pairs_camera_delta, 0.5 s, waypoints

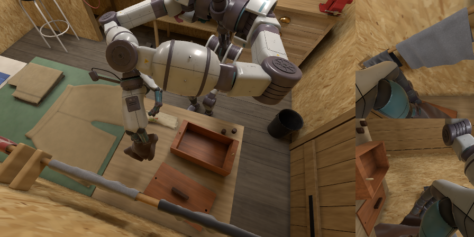R -137 -37 734, -24 97 6, 86 25 -44, 49, tips 21 23 153, 30 93 155, 5 93 155. L -124 61 558, 3 61 79, -27 -76 60, 0, tips 20 -49 154, 30 -65 156, 6 -60 154. Camera 1690, 2 -48 -88

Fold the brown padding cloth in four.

R: position x=+36 y=-5 z=-12 rotation rx=-3.4 ry=-12.5 rz=+2.3 grip=+1 thumb thumb_x=+0 thumb_y=+0 thumb_z=+0 index index_x=+0 index_y=+0 index_z=+0 middle middle_x=+0 middle_y=+0 middle_z=+0 | L: position x=+5 y=+2 z=-6 rotation rx=+0.3 ry=-5.6 rz=-11.1 grip=+1 thumb thumb_x=+6 thumb_y=-37 thumb_z=-17 index index_x=-2 index_y=+27 index_z=-13 middle middle_x=+1 middle_y=+9 middle_z=-5
